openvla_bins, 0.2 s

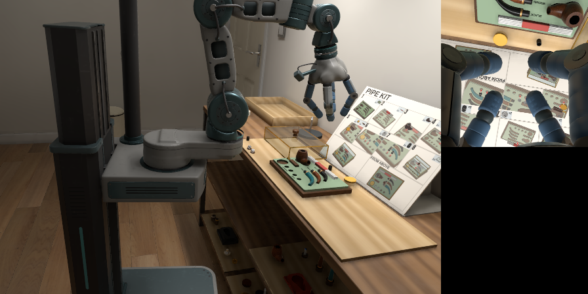R 323 -103 969, 22 89 39, 34 -44 83, 45, tips 0 -31 157, 33 0 157, 0 33 158, -33 0 157. Base. Camera 474, 6 -93 -37

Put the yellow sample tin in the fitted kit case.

143 136 127 127 130 145 65 128 129 127 127 128 128 128 127 127 129 128 128 128 128 128
